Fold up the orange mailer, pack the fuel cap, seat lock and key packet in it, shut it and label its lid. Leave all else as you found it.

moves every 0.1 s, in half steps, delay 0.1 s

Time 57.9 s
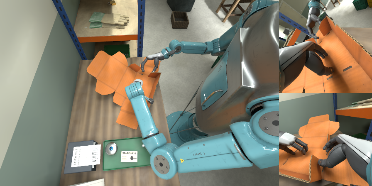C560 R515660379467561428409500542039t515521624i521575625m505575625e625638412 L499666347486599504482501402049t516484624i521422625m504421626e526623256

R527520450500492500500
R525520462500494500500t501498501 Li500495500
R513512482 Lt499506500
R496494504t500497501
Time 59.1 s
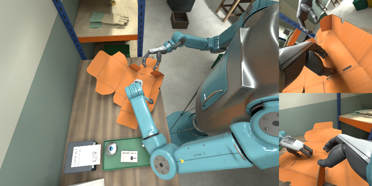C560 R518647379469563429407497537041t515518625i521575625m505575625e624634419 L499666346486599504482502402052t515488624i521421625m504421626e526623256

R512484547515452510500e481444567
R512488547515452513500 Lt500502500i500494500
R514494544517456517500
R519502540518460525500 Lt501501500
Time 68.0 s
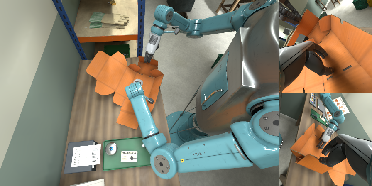C560 R516632378492600506450501413020t514525623i520559624m507560625e584617427 L498666347486599504482501402050t515485624i521420625m504421626e526623256

R505504479499534490500t502471498i501523501m499520500
R505504479499534490500t502470497i501522500m498520500
R505504479500534492500t501485499i501516500m498516500 Lt500506500
R506506480499532493500t501501501 Li501497501
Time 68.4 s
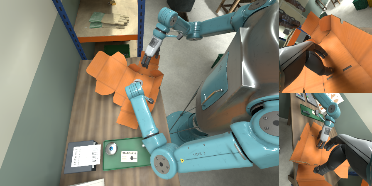C560 R517633375500600506433504426073t516495623i521583626m506582626e583620424 L498666347486599504482501402050t515485624i521420625m504421626e526623256

R510510482499532493500t500511503i500503500m499504500
R519518479502534490500t499511502
R526526478503536489500t499508501
R532530478503536489500
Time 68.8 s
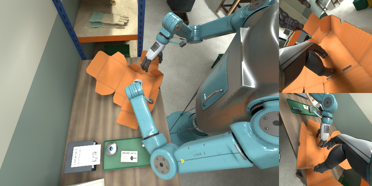C560 R520635370507600505417508444079t516497624i521592626m504592626e583622420 L498666347486599504482502402053t515488624i521420626m504421626e526623256

R533532480503536489500 Li501498500
R533534480504534490500 Lt500502501
R530536480504532490500
R526542484503526492500 Lt500501500
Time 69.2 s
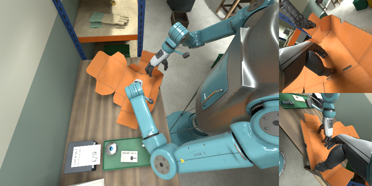C560 R529642365516599505406517471075t516502625i521592626m504591626e586627416 L498666347486599504482502402053t515488624i521420625m504421626e526623256

R517550489503520494500 Li500499500
R509556495502512496500 Lt500495500i500503500m500502500
R501562499 Lt501491499i500506499m500503499
R499564499500502500500 Lt501489499i500507500
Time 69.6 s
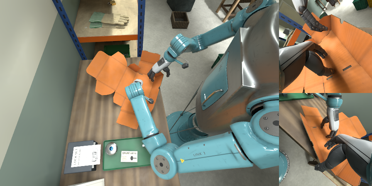C560 R532652363521598504404521483075t516502625i521592626m504591626e591632412 L499666346486599504482501402052t515488624i521420625m504422626e526623256

R496560501500504500500 Lt501491499
R486540505 Lt501494500i500506500
R473516509500500497500 Lt501499500i500503500m500499500
R466502510502500496500 Lt501500500
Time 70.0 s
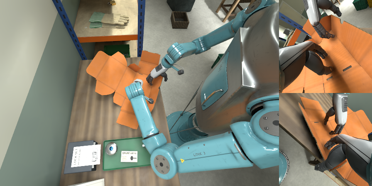C560 R531662364521598504404522485075t516502625i521592626m504591626e595634412 L499666347486599504482502402044t515481624i521421625m505424625e526623256

R464500512502500496500 Lt501502500i500502500m500498500
R466502510500500494500
R469502511t499501500 Li501501500
R479508507500500497500 Lt501503501
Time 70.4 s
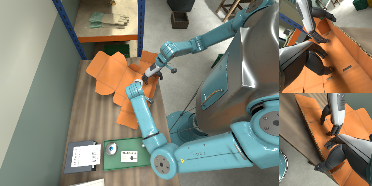C560 R524663366525597504405526485076t516501624i521592626m504591626e590632411 L499666347486599504482502402045t515481623i520421625m504422625e526623256

R490514504
R497520500
R500522500t499502500m500501500 L497514491
R501522501i500503500m500502500 L496488487496502498500
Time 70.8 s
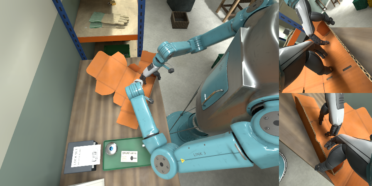C560 R522664366524597504404525485073t515501624i521589626m504589625e588632410 L499666347486599504482501402045t515481624i521420625m504422625e526623256

Rm500504500 L493454484
Rt500501500i501506500 L490426487500502500500t500503500i500500501m500499500
Ri501507499m500505500 L492426486502498496500i500499500
Ri501508499m501505500 L488446476506488489500
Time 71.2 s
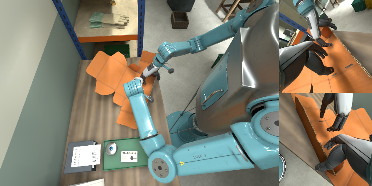C560 R521664366523597503404523485071t515502624i521587626m504589625e589632411 L498658344486599503481500402048t515484624i521421625m504421625e524620254

Ri501509499m500506500 L482466467510478485500
Ri501510500 L480482458513468479500
Rt501500500m500506501 L480492456515462475500
Ri501511499m500506501 L477496453516460474500
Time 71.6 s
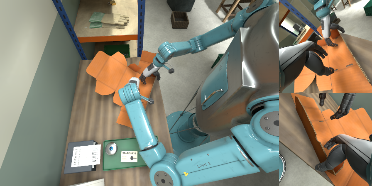C560 R521664366523597503404523485072t515503624i521588625m504591625e589632411 L495649336498600510500510400050t515485624i521420625m504421625e524618247

R504520502t501499500 L480496456516464476500
Rt500499500i501512499m500505501 L487498471509476486500
Ri501513499
Rm500505501
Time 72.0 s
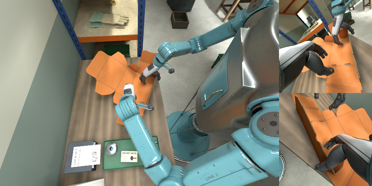C560 R521664366523597503404523485074t516502624i521589626m504592625e589632411 L493648329508598519522517404050t515485624i521420625m504421625e529619237

Ri500510498
Rt499502500i500506499m500503500
Rt500506500i499498500m500499500
Rt500511500i499493501m500496500
Rt500511500i499492501 L497504503
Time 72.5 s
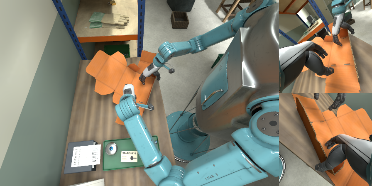C560 R521664366522597503404522485078t515502624i522596625m504594625e589632411 L493648329507598519523517404050t515485624i521420625m504421625e530619237

Rt500506501i500494501
Rt500504500i500492500m500496500 L497502503
Rt500501500i500493500
Rt500499500i500494500
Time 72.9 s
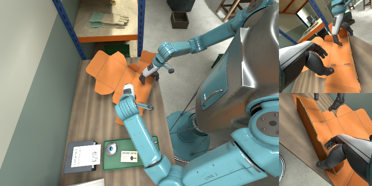C560 R521664366522598503404522485066t516511625i521594625m504590625e589632411 L493648329508598519523517404050t515485624i521420625m504421625e529619238

Rt499499500i500493501m500498500
L495500491504492493500t500495500i500505500m500504500
L486502477513476482500
Rt500499500i499494501 L481504466519466474500t500496500
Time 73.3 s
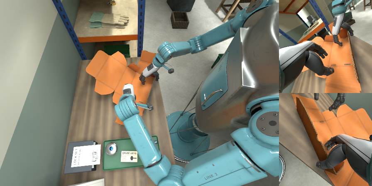C560 R521664366522598503404522485064t515511625i522594625m504586625e589632411 L492648329509598520525517405049t515485624i521421625m504421625e530619237

L481504463522462471500t500496500m499500500
L480502464522462471500t501490499i500506500m500502500
L480504467521462472500t500499500i500501500m500500501
L475510471519462471500t500502500m500501500
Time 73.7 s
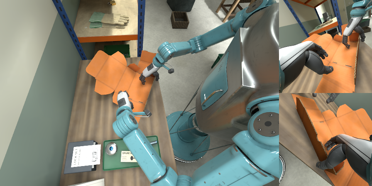C560 R521664366522598503404522485065t515510625i521594625m504586625e589632411 L489648322520590538552523418039t515479624i521426625m504424625e537621230

L469518479521462469500
L463526491522462471500m500501500
L456534500522460471500
L453540506521460469500
